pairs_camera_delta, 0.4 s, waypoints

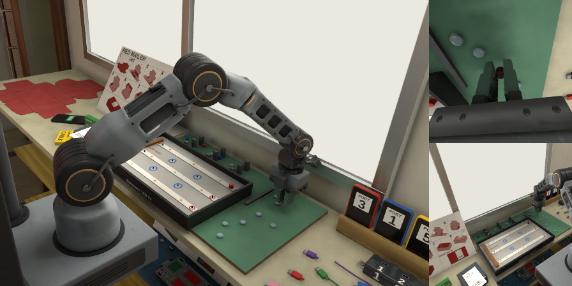R 203 160 1094, -6 88 47, 69 37 -62, 13. Base. Camera 698, 6 -88 -47

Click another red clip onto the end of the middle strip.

position x=-156 y=-33 z=-5 rotation rx=-0.1 ry=-0.1 rz=+0.1 grip=-12 | base forward=+0 left=+0 turn_left=+0.0
